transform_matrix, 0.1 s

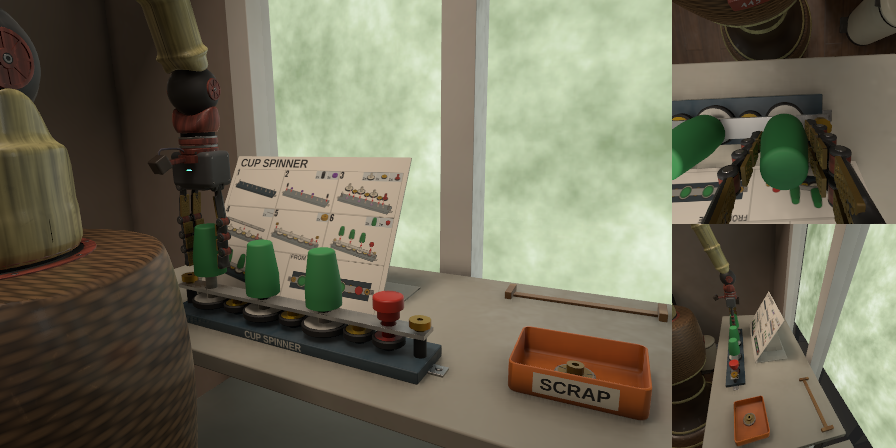R 395 0 116, 0 0 -100, 22 97 0, 53. Camera -302 -488 338, 92 33 -21, 33 -94 -4
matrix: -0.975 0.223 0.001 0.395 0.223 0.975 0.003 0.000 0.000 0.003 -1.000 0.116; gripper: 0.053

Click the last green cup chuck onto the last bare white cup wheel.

matrix: -0.975 0.223 0.000 0.395 0.223 0.975 0.003 0.000 0.000 0.003 -1.000 0.114; gripper: 0.044
